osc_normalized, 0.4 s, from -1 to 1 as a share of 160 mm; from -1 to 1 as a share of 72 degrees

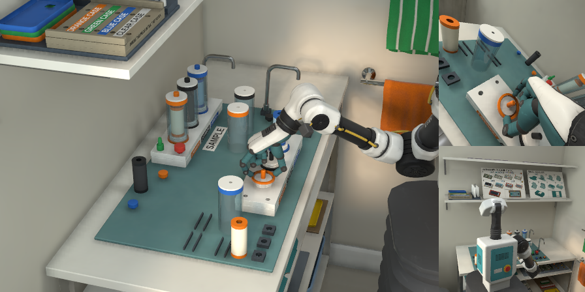R 448 -299 886, 0 4 -100, 98 18 1, 32, tips 16 15 114, 15 78 115, 7 45 63, -10 43 56, -22 42 51. Base. Camera 373 1238 1889, 10 -85 -51, -99 -11 -1

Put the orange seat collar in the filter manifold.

[0.005, 0.000, -0.061, 0.000, 0.000, 0.000, 0.65, 0.000, 0.000, 0.000, 0.000, 0.000, 0.000, 0.000, 0.000, 0.000, 0.000, 0.000, 0.000, 0.000, 0.000, 0.000, 0.000, 0.000, 0.000]
